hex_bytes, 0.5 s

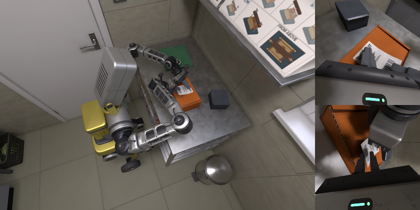R 134 815 549, 72 64 27, 60 -77 23, 14. L 212 829 582, 62 61 -50, -64 1 -77, 0. Base. Camera 933, 0 88 47, 100 0 0

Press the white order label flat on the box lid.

4BE8EA5827F280CA07DEB7A796973F800800800FFF800800800
